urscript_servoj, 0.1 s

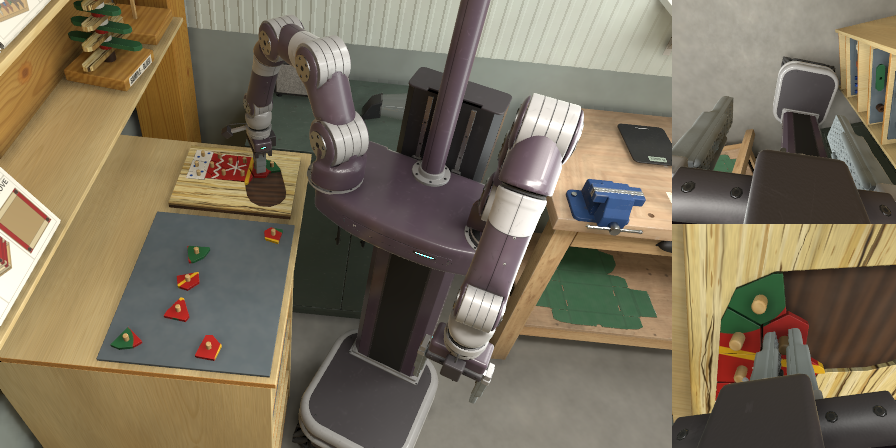R joints 119 29 57 74 0 19 103, -114 -509 41, 0 -1 -100, 67 75 -1, 11. L joints 3 17 12 117 0 34 -3, 393 207 236, 0 0 -100, 0 -100 0, 94. Torso joints 870. Base. Camera 950 193 1127, -64 -27 -72, -45 89 7
servoj([2.0715, 0.5076, 0.9962, 1.2931, 0.0054, 0.3374, 1.7948]) # right
rq_move(226) # right
servoj([0.0568, 0.3038, 0.2142, 2.0401, 0.0002, 0.5847, -0.0570]) # left
rq_move(0) # left
set_torso([0.870])
set_base([0.000, 0.000, 0.0000])

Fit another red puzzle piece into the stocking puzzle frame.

servoj([2.0690, 0.5295, 0.9886, 1.2747, 0.0053, 0.3408, 1.7971]) # right
rq_move(255) # right
set_base([0.000, 0.000, 0.0005])
